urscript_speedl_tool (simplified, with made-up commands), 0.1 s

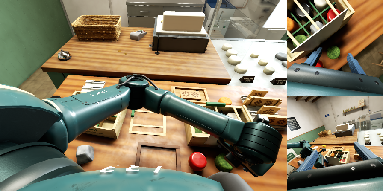R 472 191 51, -36 7 93, 93 5 36, 110. L 284 446 168, 32 92 22, 56 1 -83, 76. Base. Head 30 46. Camera 1399, 0 72 70, 100 0 0

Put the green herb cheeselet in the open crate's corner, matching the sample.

right: speedl(in_tool([0.000, 0.000, 0.000, 0.00, 0.00, 0.00]), a=5)
right: rq_move(0)
left: speedl(in_tool([-0.037, -0.005, 0.106, 0.00, 0.00, 0.00]), a=5)
left: rq_move(92)
set_base([0.000, 0.000, 0.00])
set_head([0.00, 0.00])
